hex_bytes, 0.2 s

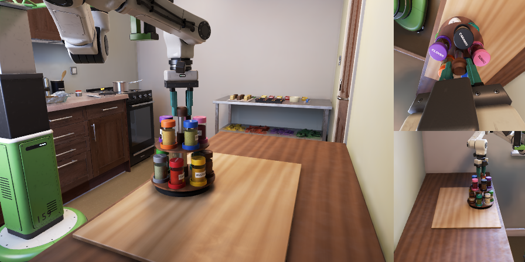R -47 134 796, 0 100 0, 97 0 24, 35. Base. Camera 386, 0 24 97, 100 1 0

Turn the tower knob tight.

7FD7FC802802802D1FBCC800800800
